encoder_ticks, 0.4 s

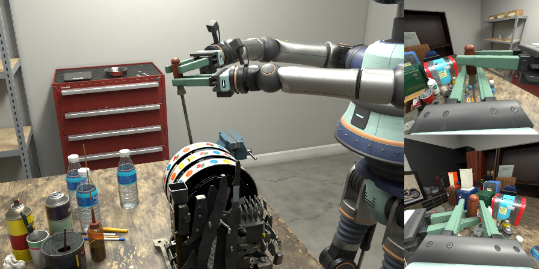R joints 98 13 -88 62 -142 19 64, 725 51 1331, 83 55 -5, 55 -83 -12, 34. L joints 103 30 -100 73 -130 8 54, 717 49 1301, 80 -59 -9, -59 -81 3, 22. Torso joints 434. Camera 941 1044 1540, -25 -90 -35, -96 28 -2
3167,2195,1051,2756,429,2266,2775,34,3222,2384,905,2877,568,2134,2661,22,434

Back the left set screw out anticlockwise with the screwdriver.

3148,2183,1092,2769,356,2329,2811,0,3150,2390,1031,2900,503,2231,2638,0,433
